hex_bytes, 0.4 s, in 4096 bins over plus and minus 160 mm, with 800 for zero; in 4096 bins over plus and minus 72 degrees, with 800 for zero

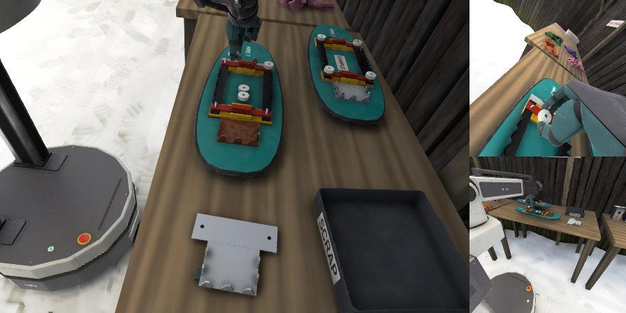R 39 386 724, -1 100 0, 18 0 98, 20, tips 15 30 121, 23 65 123, 6 64 122, -8 28 64, -17 31 56. Base. Camera 1338, 8 73 68, 99 -10 0

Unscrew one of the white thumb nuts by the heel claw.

71272880C80780BC13F1A800800800800800800800800800800800800800800800800800800
